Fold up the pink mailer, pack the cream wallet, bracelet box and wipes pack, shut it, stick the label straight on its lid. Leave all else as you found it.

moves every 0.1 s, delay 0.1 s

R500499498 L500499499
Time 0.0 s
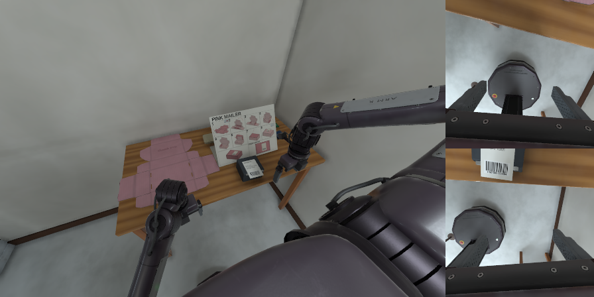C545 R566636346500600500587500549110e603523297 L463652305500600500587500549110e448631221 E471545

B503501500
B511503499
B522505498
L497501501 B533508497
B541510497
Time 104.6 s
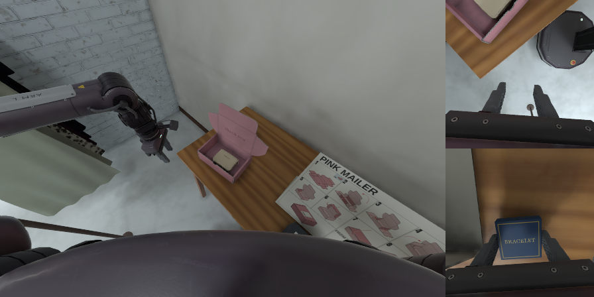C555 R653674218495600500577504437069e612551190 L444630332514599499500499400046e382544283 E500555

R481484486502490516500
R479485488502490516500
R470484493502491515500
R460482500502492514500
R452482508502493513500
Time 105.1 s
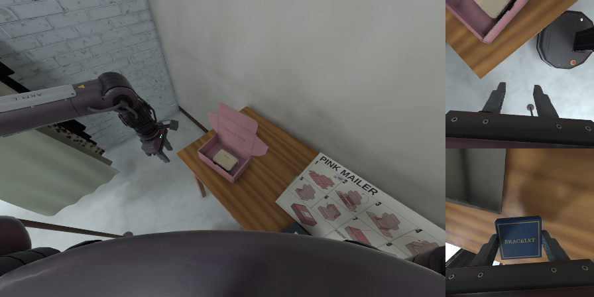C555 R639665213466594500583530452069e614545194 L444630332514599499500499400046e382544283 E500555

R448484514503494513500
R448485519503494512500e496496496
R451486523502494510500e496499495
R455487528500495506500
R458488532498495503500
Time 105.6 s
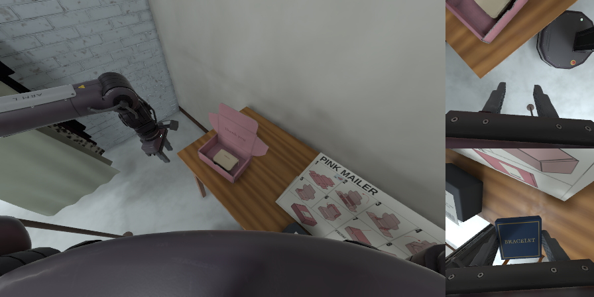C555 R612657223447585498579548463069e612541192 L444630332514599499500499400046e382544283 E500555

R460489534498496501500
R461489536498496500500
R462489536498496500500e509511508
R463489536498496500500e512516513
R463489536498496500500
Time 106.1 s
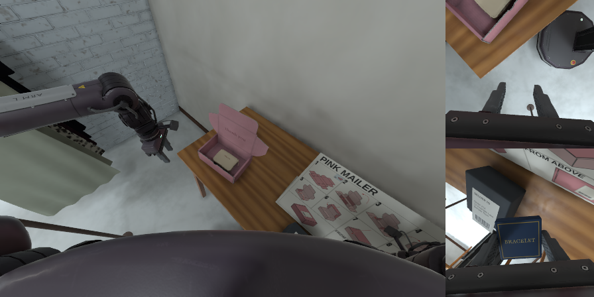C555 R591651243447584490582547468069e614543194 L444631332514599499500499400046e383545283 E500555

R462489536498496500500
R462489536498496500500
R462490537498496500500
R462490537498496500500
R462491536499494499500
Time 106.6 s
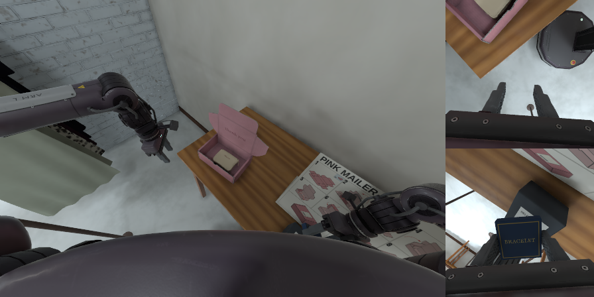C555 R570645264449584482585545472069e625551211 L444630331514599499500499400046e382545283 E500555

R462494536502491497500
R463497536504489496500
R463498536505487495500
R462498537505486494500e487502582
R462498537505487495500e479499580
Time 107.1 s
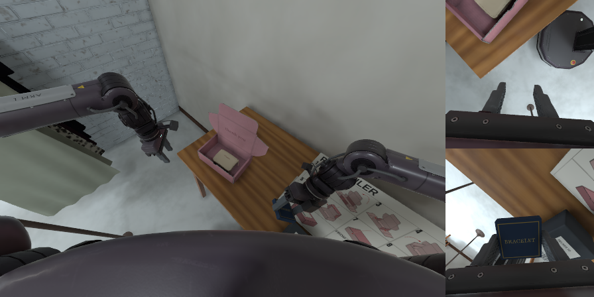C555 R549643284460588476592540492069e629556248 L444630331514599499500499400046e382544283 E500555

R463498537505487495500
R464499536506486494500
R466499537506486494500
R469500538507486494500
R471501539508485493500e451491546
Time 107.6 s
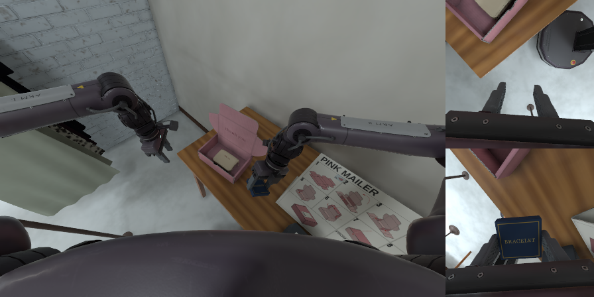C555 R530643305477594477594528520069e612555287 L445630331514599499500499400046e383544282 E500555

R473501539508485492500
R473501539508485492500e446486534
R475503539508485493500e444482527
R477505541508485493500e447485521
R479509540508484496500
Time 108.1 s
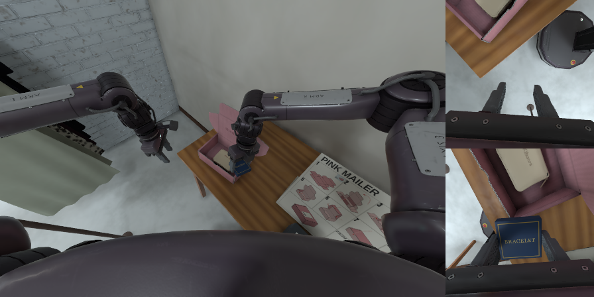C555 R515644328496599487586510550069e583548307 L445630331514599499500499400046e383544282 E500555

R480513540507483499500
R483517539506483501500
R485521537506484501500
R489528528505487500500
R492534518503492500500
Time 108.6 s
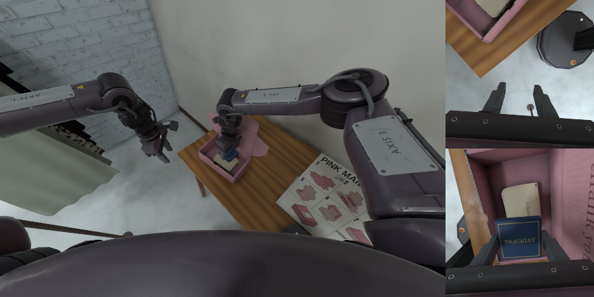C555 R505654349500600498567501574069e561550312 L445630331514599499500499400046e383544282 E500555

R497538508
R501538502501499501500
R502530499
R502519498500500500512
R501508498
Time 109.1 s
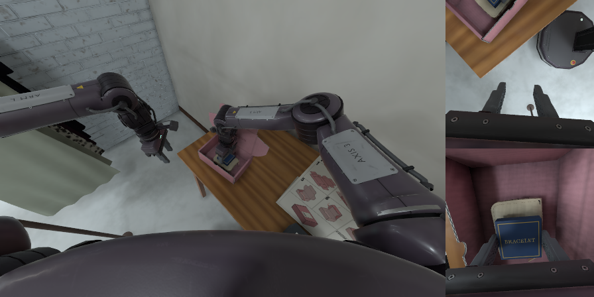C555 R503672353500600500563500578069e552563312 L445630330514599499500499400046e383544282 E500555

R501502498
hold
hold
hold
hold
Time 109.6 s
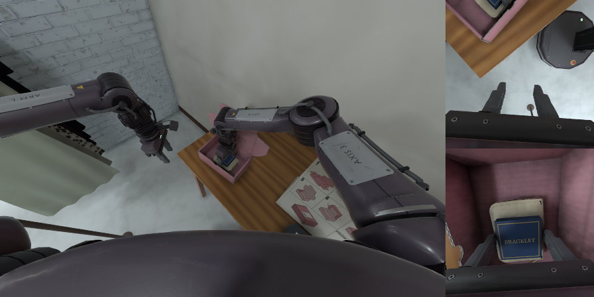C555 R503674353501600499563500578081e551564312 L445630331514599499500499400046e383544282 E500555

hold
hold
hold
R502499498
R503498498
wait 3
R501481499
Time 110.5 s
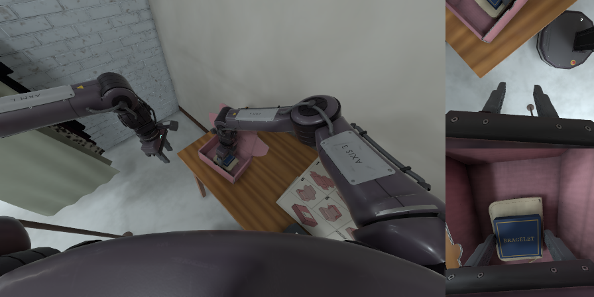C555 R504673353501600500563500578081e552564312 L445630331514599499500499400046e383544282 E500555

R501462497500500501507
R505455491e519471502
R509458481498501501500e522471500
R513464468496502501500
R517471458495502502500
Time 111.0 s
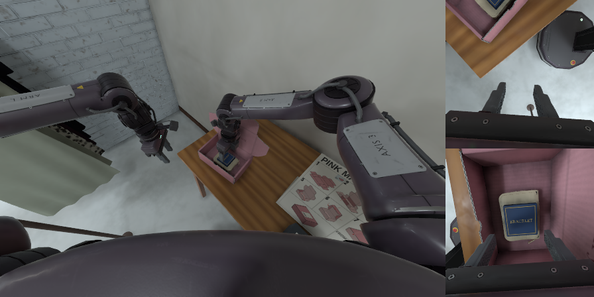C555 R505656349499600499563501577083e561552312 L445630330514599499500499400046e383544282 E500555

R521477453494502504500
R524482451493503506500
R526487451492503508500e551499481
R528491451491503511500e553501474
R528494451490504512500
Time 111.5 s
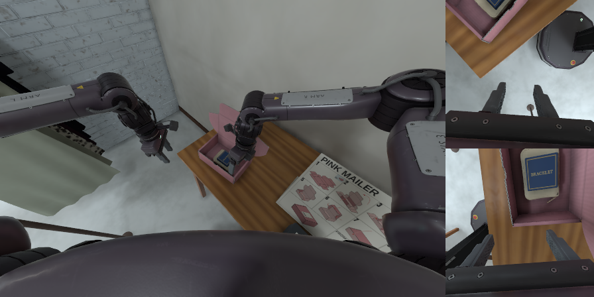C555 R516644325490599488566516573088e587547305 L445630331514599499500499400046e383544282 E500555

R527495454490504511500
R517497471494502507500
R505499489
hold
hold
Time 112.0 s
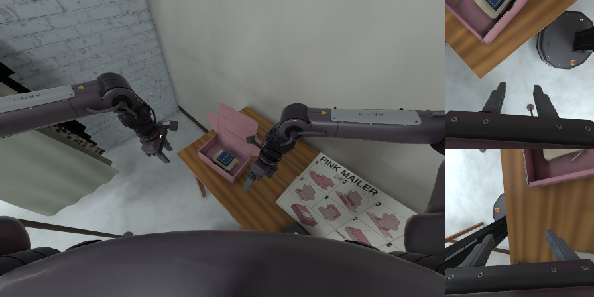C555 R526642307474594477566534567088e606550292 L444630331514599499500499400046e382544283 E500555

hold
hold
R501500499
hold
hold
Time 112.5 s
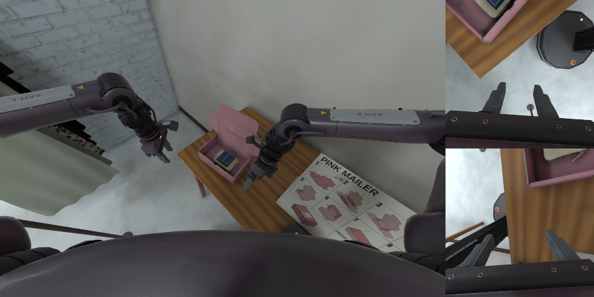C555 R526642307474594477566534567088e606550292 L445630331514599499500499400046e382544282 E500555

hold
R501500499 B499500496
B497497484
B495493468
B492489453
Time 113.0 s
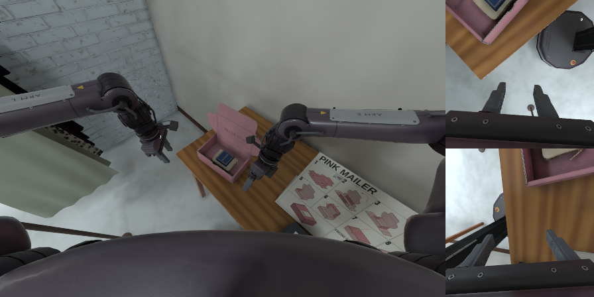C555 R527642307475594477566534567088e608550292 L445631331514599499500499400046e383544282 E500555

B489487442
B487485435
B487485433
B488486436
B490488443
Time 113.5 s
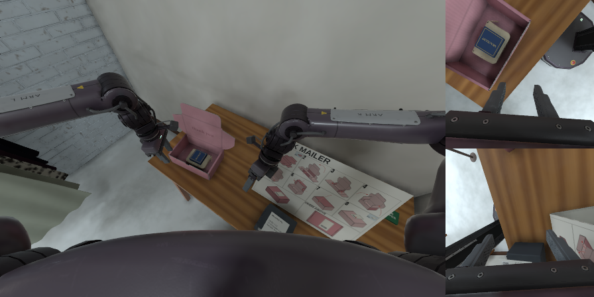C555 R527642307474594477566534567088e606550292 L444630330514599499500499400046e382544282 E500555

B492490454
B494493468
B497497485
hold
hold
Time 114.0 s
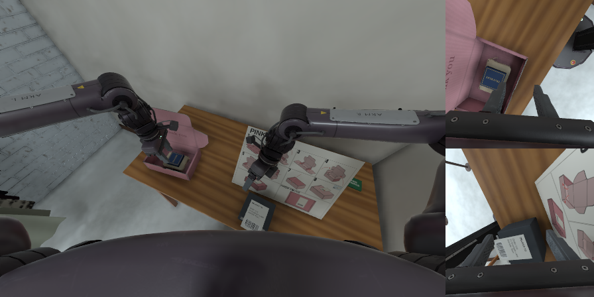C555 R526642308474594477566535567088e605550292 L444630331514599499500499400046e381544282 E500555

hold
hold
hold
hold
hold
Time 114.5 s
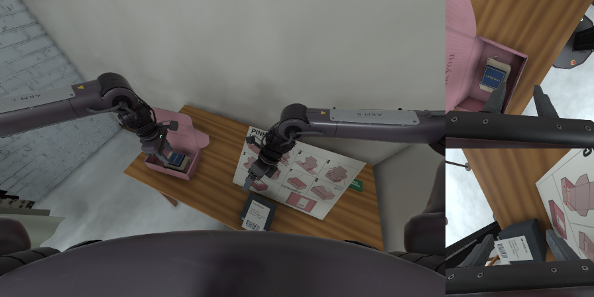C555 R527642307474594477566534567088e607550292 L445631331514599499500499400046e383544282 E500555

hold
R515503482498500500500
R530506464496499499500
R537507457496499499500
R537508457496499499500
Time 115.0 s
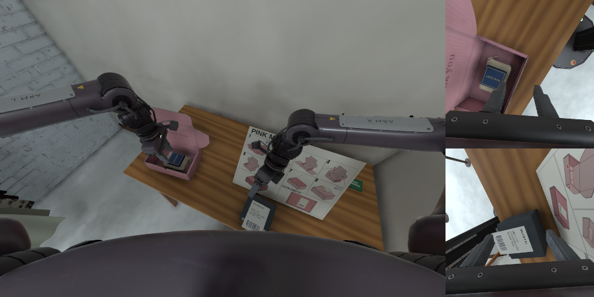C555 R533644300475593474566536566088e613551286 L445631331514599499500499400046e383544282 E500555

R538509460495499499500
R539510464495499499500
R541512469497499499500
R543513472498499499500
R546515475498499499500
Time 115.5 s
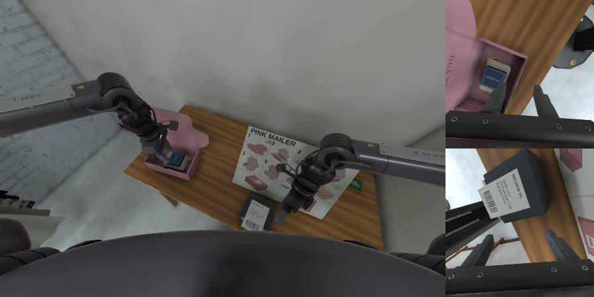C555 R555649280477591467565540565088e625554264 L444631331514599499500499400046e382544282 E500555

R547516479498499499500
R547516483499498499500
R548517485
R548517485499499499500
R548517485499499499500
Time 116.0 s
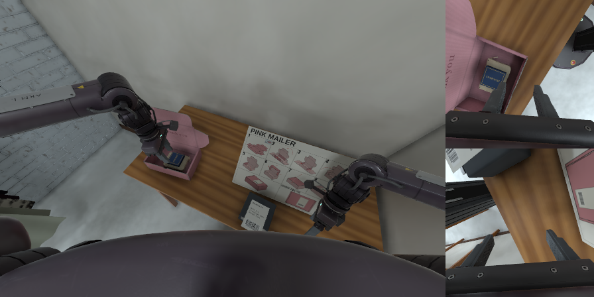C555 R581658269478591464564541565088e630556242 L444630331514599499500499400046e382545283 E500555

R548517487499498499500
R549516490
R550512498501498499500
R549508507502497498500
R546504519505496496500
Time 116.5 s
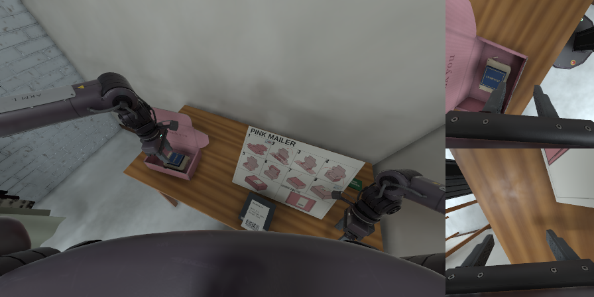C555 R608667264480590463562541566088e630556235 L444630331514599499500499400046e382545283 E500555

R543500530507495495500
R540497537508495495500
R536496541508495495500
R533497543508495495500
R531500544509496496500
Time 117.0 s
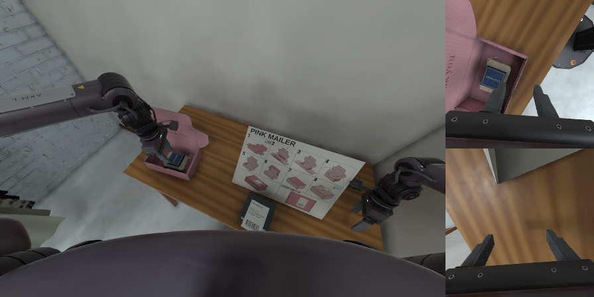C555 R632668281489596472559528576088e629556242 L444630331514599499500499400046e382545283 E500555

R529503545509496496500
R527505546509496497500
R526507547510496498500
R526508546510496497500
R525508546509495497500
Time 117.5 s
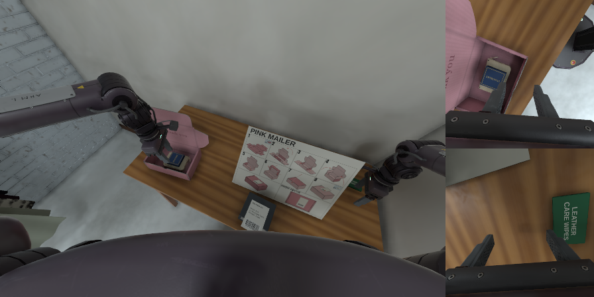C555 R649670306496599488554512584088e627559258 L444630331514599499500499400046e382544282 E500555

R523508543509496497500
R513504527506498498500
R503500508
hold
hold
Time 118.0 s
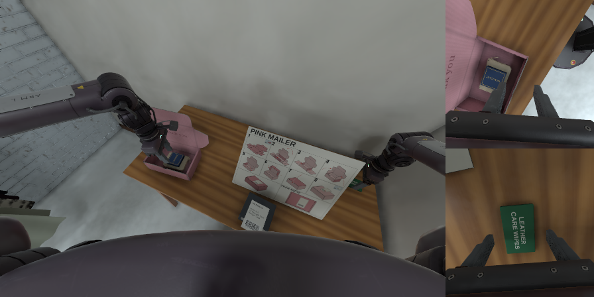C555 R658674324500600500549500587088e621565270 L444631331514599499500499400046e382544282 E500555

hold
hold
R498499500
R497499499
hold
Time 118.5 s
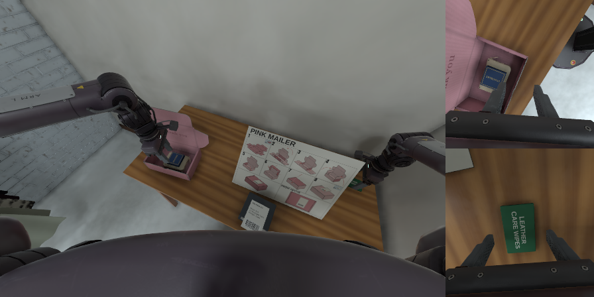C555 R658674324500600500549500587088e621565271 L444630331514599499500499400046e382544282 E500555

hold
R499498499
hold
R499503499
R499511499500499500500
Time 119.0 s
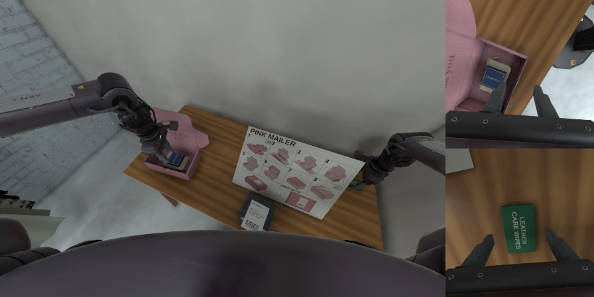C555 R658674324500600500549500587088e621565270 L444630331514599499500499400046e382544282 E500555

R499515498
R499513499
R499508499
R498503499
hold
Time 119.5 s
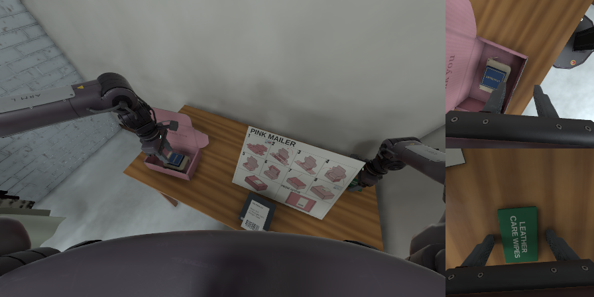C555 R658681324500600500548500587088e619569273 L444630331514599499500499400046e382544282 E500555

R499498498
R499498498500500500497
hold
R499499499
hold
hold
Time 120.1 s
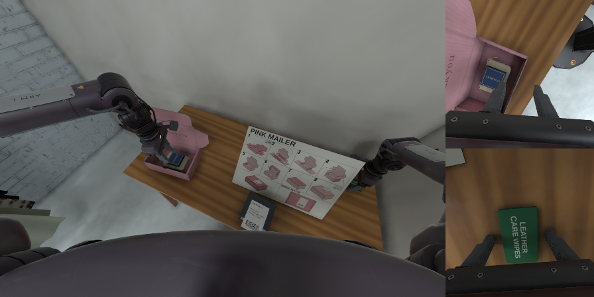C555 R658681324500600500548500587088e619569274 L444630331514599499500499400046e382544282 E500555

R499498498500500500497
hold
R499498499500500500497
hold
R499499499501500499497
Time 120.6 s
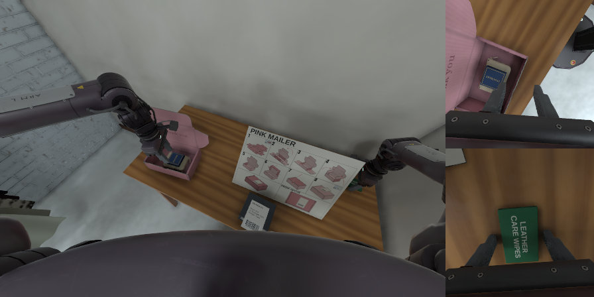C555 R658681324499600500548501587079e618569274 L444630331514599499500499400046e382544282 E500555

hold
R498499498500500500497
R498498499
R499498499500500500497
hold
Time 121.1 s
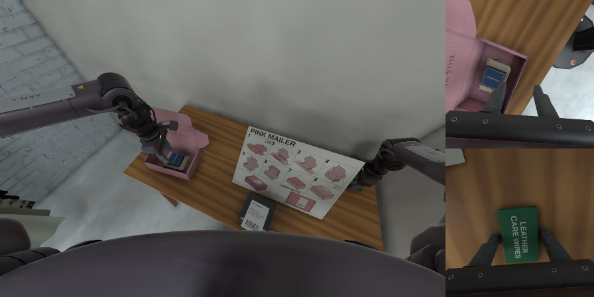C555 R658681324500600500548500588073e619569273 L444630331514599499500499400046e382544282 E500555

R498499499500500500497
hold
R499499499500500500497
hold
R499498498500500500497
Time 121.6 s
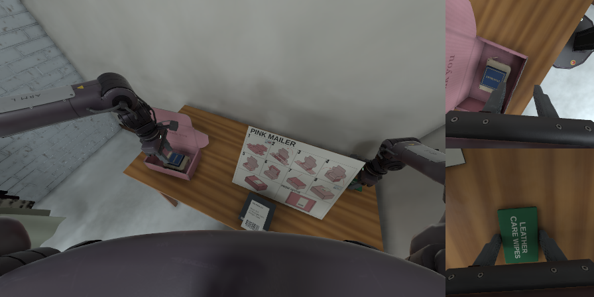C555 R658681324500600500548500587064e619569273 L444630331514599499500499400046e382544282 E500555

R499498498
R499498499500500500497
R498499499
R498499499500500500497
hold
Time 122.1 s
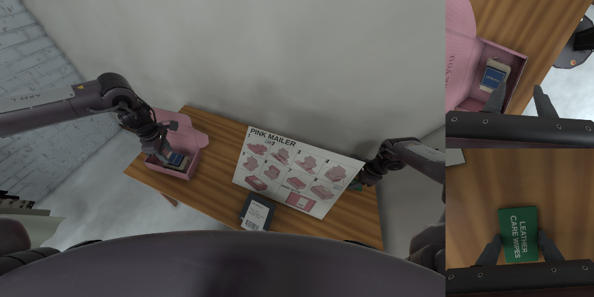C555 R658681324500600500548500587059e619569274 L444630331514599499500499400046e382544282 E500555

hold
R499499499500500500497
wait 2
R498487497
R497475495
R495468491
R492465486499500500500
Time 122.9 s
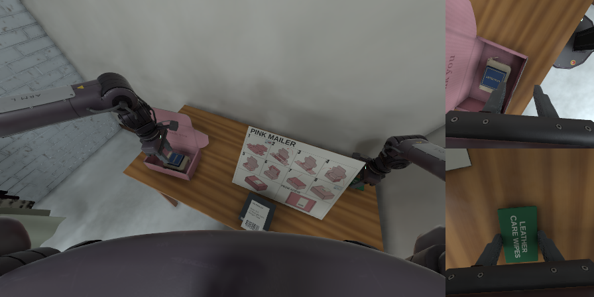C555 R657676323500600500548500587059e621566270 L444630331514599499500499400046e382544282 E500555

R489464481498500501500
R487464478498500501500
R487464476497500501500
R488466478497500501500
R492479486
